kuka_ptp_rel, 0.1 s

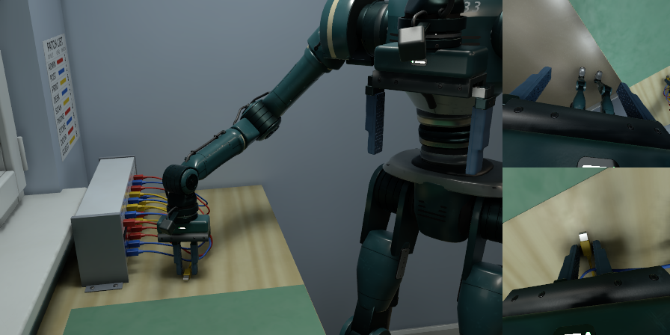R joints 15 41 -23 77 47 -76 -33, 435 -389 20, 6 6 -100, 65 -76 0, 23. L joints 106 34 -93 81 102 -97 47, 524 181 426, 0 0 -100, 0 -100 0, 110. Torso joints 484. Base. Camera 1074 430 615, -68 -65 -33, -68 73 -4

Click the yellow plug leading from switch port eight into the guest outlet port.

R: PTP_REL {A1 0.00, A2 -0.05, A3 -0.03, A4 -0.14, A5 -0.03, A6 0.11, A7 -0.06}
